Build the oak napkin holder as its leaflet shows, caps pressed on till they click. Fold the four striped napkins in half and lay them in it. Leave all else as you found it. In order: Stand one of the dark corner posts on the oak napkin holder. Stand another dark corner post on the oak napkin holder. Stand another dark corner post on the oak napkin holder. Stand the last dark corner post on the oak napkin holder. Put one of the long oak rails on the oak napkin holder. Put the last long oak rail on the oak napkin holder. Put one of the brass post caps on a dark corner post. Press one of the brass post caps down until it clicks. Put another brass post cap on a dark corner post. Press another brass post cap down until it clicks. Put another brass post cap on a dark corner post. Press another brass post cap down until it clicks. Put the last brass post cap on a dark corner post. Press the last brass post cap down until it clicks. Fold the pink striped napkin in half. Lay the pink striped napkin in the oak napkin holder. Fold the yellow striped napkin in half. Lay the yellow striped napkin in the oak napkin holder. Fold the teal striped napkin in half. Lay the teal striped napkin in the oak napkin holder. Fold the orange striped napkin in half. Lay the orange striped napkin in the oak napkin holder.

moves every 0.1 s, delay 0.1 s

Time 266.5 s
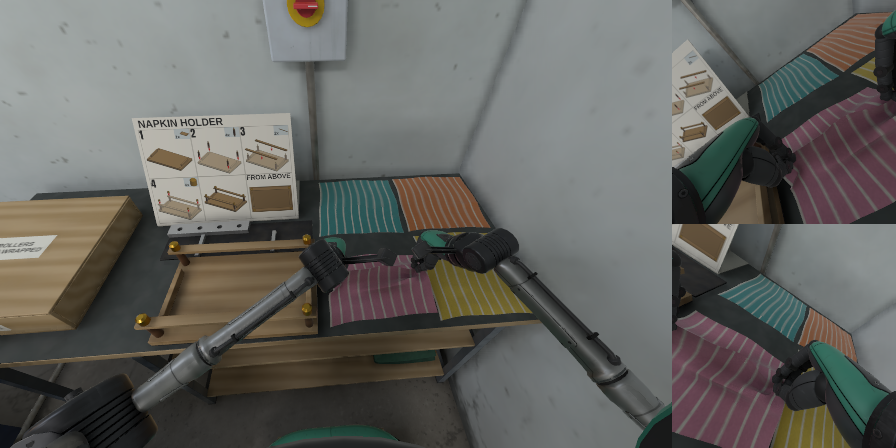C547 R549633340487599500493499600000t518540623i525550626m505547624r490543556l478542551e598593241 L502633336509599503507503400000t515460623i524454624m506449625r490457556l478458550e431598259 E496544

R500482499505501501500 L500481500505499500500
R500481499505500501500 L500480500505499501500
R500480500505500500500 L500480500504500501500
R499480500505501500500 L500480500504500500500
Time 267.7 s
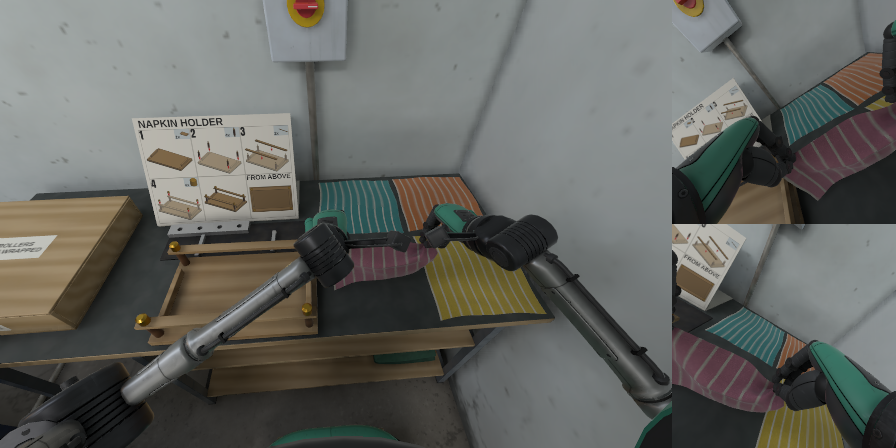C547 R549610340486597521496478598000t518540623i525550626m505547624r490543556l478542551e601591237 L502610337508597523509522403000t515460623i524454624m506449625r490457556l478458550e430597262 E496544

R500492500 L500492500
Rt500526488m500489494
L500498501
hold
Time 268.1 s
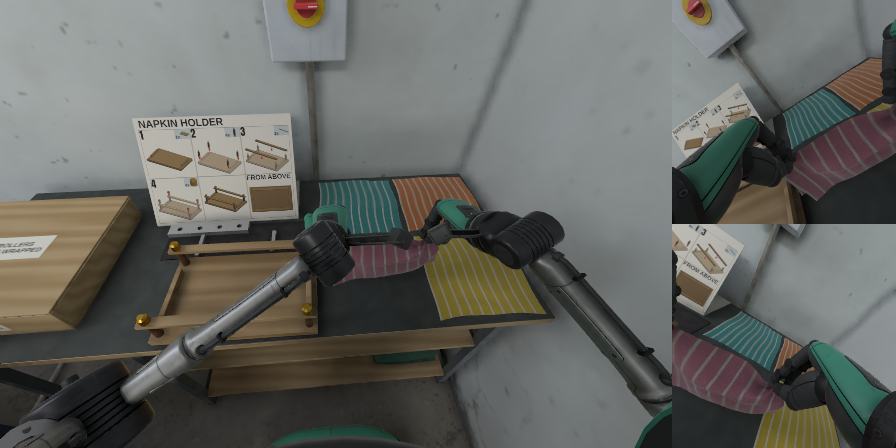C547 R549607341486596523496477597000t518540623i527549625m505546624r490543556l478542551e601591237 L502607337508597525509524403000t515460623i524454624m506449625r490457556l478458550e430596262 E496544

hold
hold
hold
Ri492486494
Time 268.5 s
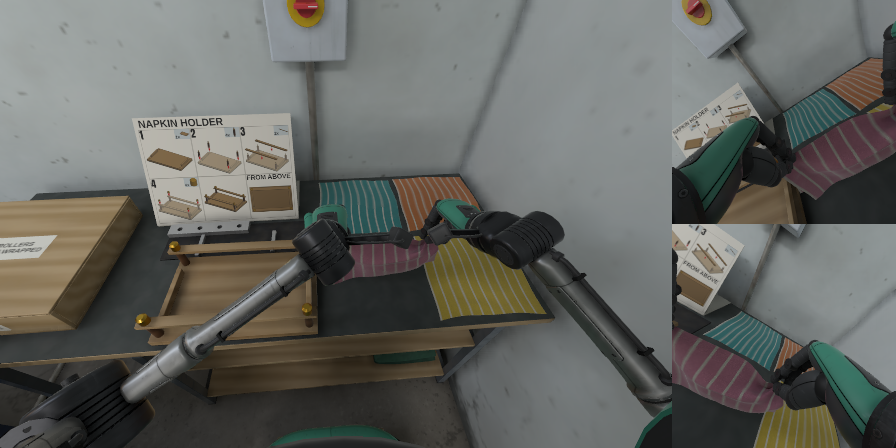C547 R549607341486596523496477597000t518540624i527549625m505546624r490543556l478542551e601591237 L502607338508597525509524403000t515460623i524454624m506449625r490457556l478458550e430596263 E496544

hold
Rt500527488
hold
hold
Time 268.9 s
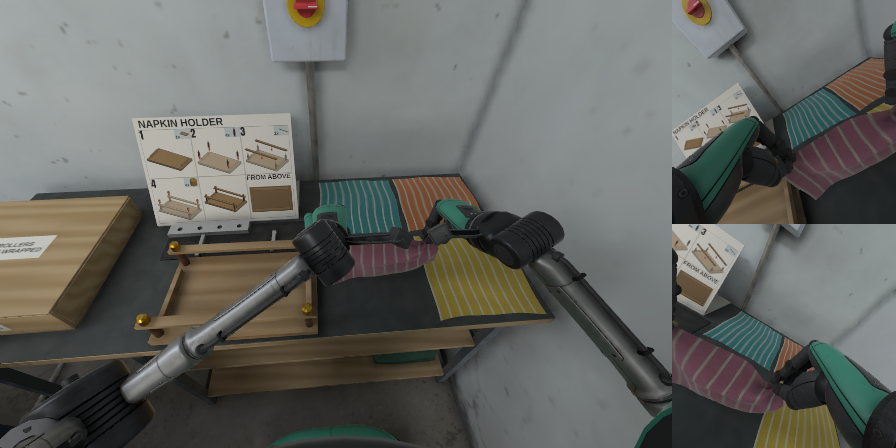C547 R549607341486596523496477597000t518540624i527548625m505546624r490543556l478542551e601591237 L502607338508597524509524403000t515460623i524454624m506449625r490457556l478458550e430596262 E496544

Rm499489493
hold
hold
Rm498488493
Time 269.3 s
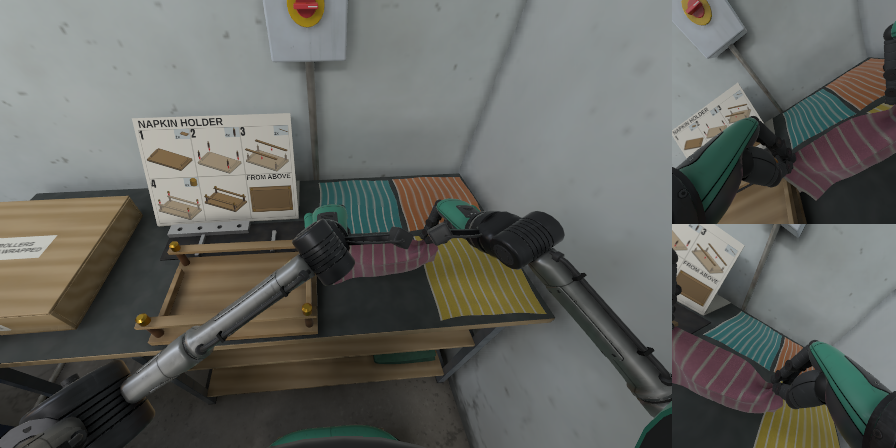C547 R549607341486596523496477597000t519540624i527549625m506546624r490543556l478542551e601591237 L502607338508597524509524403000t515460623i524454624m506449625r490457556l478458550e430596262 E496544

Rt500528487
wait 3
L500500499
R499501499 L500501498
R499504497 L499502496499500500500
R498507495499500500500 L498504493
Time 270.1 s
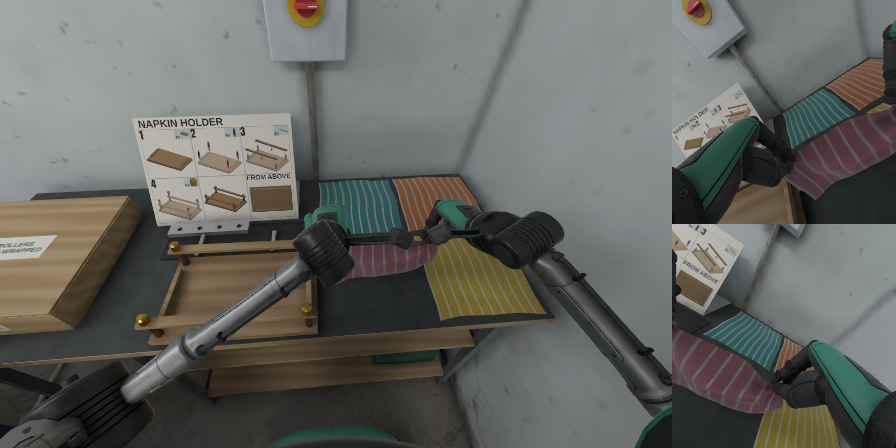C547 R549607340486596523496477597000t519540624i527549625m506546625r490543556l478542551e601591237 L502607337508597524509524403000t515460623i524454624m506449625r490457556l478458550e430596262 E496544

R497509494498500500500 L497505491498500500500
R496512493497500500500 L496507489497501500500
R496515492497500500500 L495508489496501500500
R495516492497499500500 L495510492496500500500
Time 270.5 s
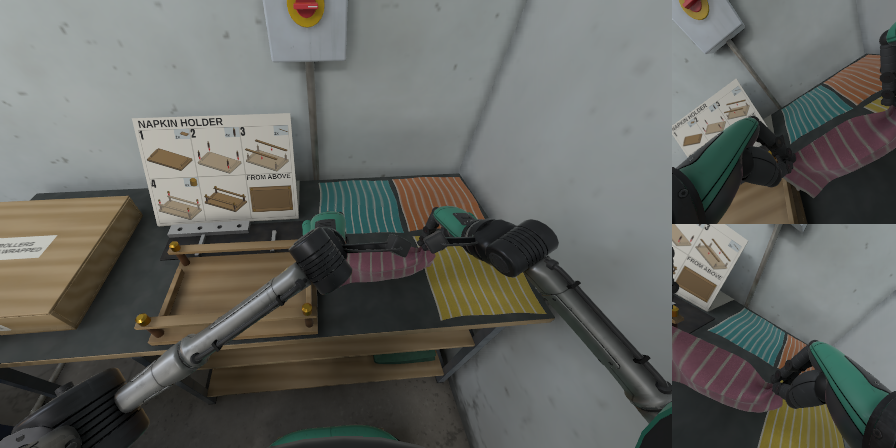C547 R548611338486597520496479598000t519540624i527549625m506546625r490543556l478542551e601591235 L500609334508597522508521403000t515460623i524454624m506449625r490457556l478458550e428597260 E496544

R495516494497499499500 L497512497496500500500
R497516499497500499500 L498512504497500500500
R498515504498500500500 L498511510498500500500
R498513509498500500500 L499509512498500500500
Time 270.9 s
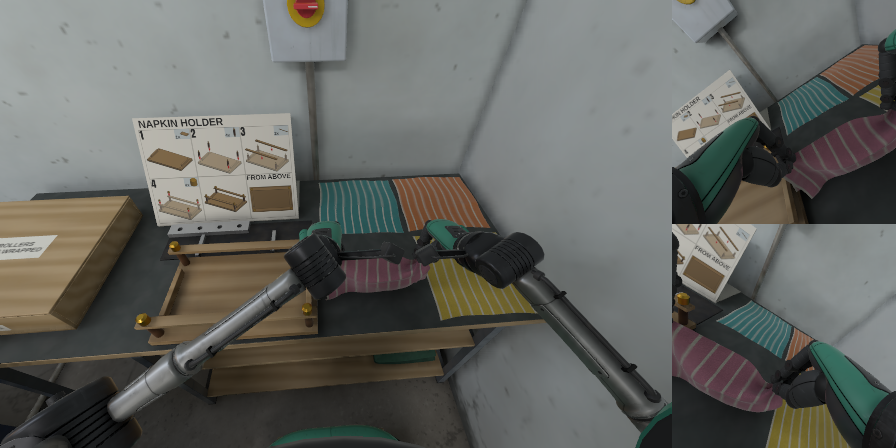C547 R546618336486598516495483598000t519540624i527549625m506547625r490543556l478542551e599592234 L499614332508598517508516402000t515460623i524454624m506449625r490457556l478458550e427598258 E496544

R498511511498500500500 L499509512
R499510513498500500500 L499509512499500500500
R499511512 L499509512499501499500
R500510512499499500500 L500509512498501499500
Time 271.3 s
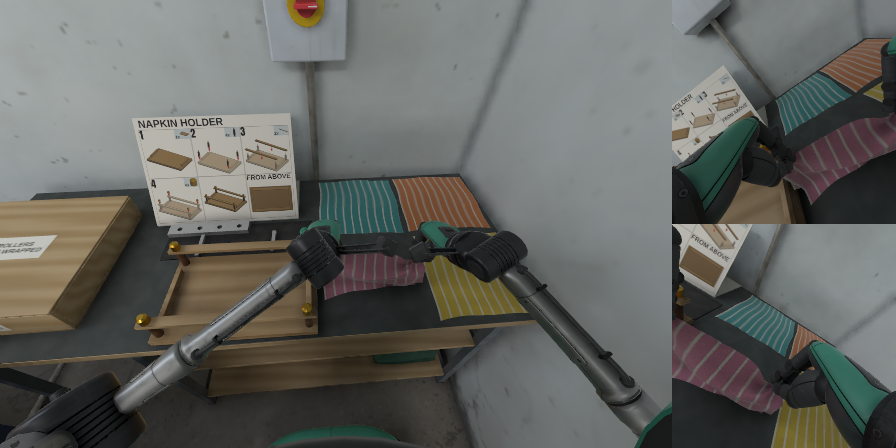C547 R546623340486598513495486599000t519540624i527549625m506547625r490543556l478542551e597594237 L498618337508599515508514401000t515460623i524454624m506449625r490457556l478458550e428597260 E496544

R500510512499500500500 L499510512
R499511512498500500500 L499509512499500500500
R499511513498500500500 L499509512499500500500
R499510513 L499509512499500500500
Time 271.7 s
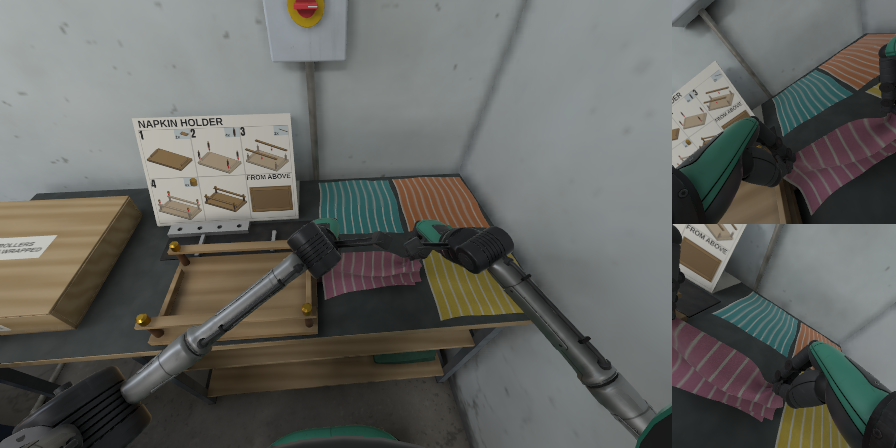C547 R545628345486598511495488599000t519540624i527549625m506547625r490543556l478542551e595595242 L498622342509599512507511401000t515460623i524454624m506449625r490457556l478458550e429597261 E496544

R499510512499500500500 L499510511499500500500
R499510512498500500500 L499509511498500500500
R499511512 L499509511e502496507
R499511512499500499500 L499509512499500500500
